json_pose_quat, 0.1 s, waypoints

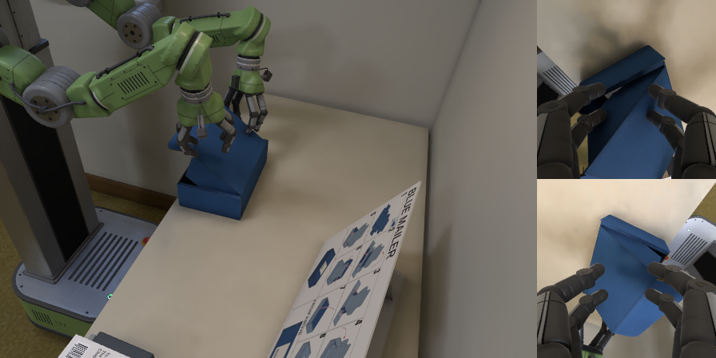R 502 -78 203, 3 23 -97, -89 -44 -13, 50, tips 18 -33 147, 18 33 146, -18 31 146, -18 -32 146. L 505 140 117, 3 -28 -96, 89 -43 16, 49, tips 19 33 147, 18 -33 147, -18 -34 147, -18 35 147. Base. Camera 822 -787 802, -18 72 -67, 95 30 6
{"right": {"position": [0.502, -0.078, 0.203], "rotation": [0.109, -0.847, 0.518, 0.049], "gripper": 0.050, "thumb": [0.018, -0.033, 0.147], "index": [0.018, 0.033, 0.146], "middle": [-0.018, 0.031, 0.146], "ring": [-0.018, -0.032, 0.146]}, "left": {"position": [0.505, 0.140, 0.117], "rotation": [0.129, 0.845, 0.516, -0.058], "gripper": 0.049, "thumb": [0.019, 0.033, 0.147], "index": [0.018, -0.033, 0.147], "middle": [-0.018, -0.034, 0.147], "ring": [-0.018, 0.035, 0.147]}, "base": [0.000, 0.000, 0.000]}

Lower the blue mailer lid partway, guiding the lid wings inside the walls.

{"right": {"position": [0.449, -0.010, 0.213], "rotation": [0.044, -0.751, 0.659, -0.009], "thumb": [0.018, -0.032, 0.147], "middle": [-0.018, 0.033, 0.146], "ring": [-0.018, -0.033, 0.147]}, "left": {"position": [0.505, 0.139, 0.116], "rotation": [0.127, 0.842, 0.521, -0.060], "thumb": [0.019, 0.032, 0.147], "index": [0.018, -0.032, 0.147], "middle": [-0.018, -0.030, 0.146], "ring": [-0.018, 0.028, 0.146]}}
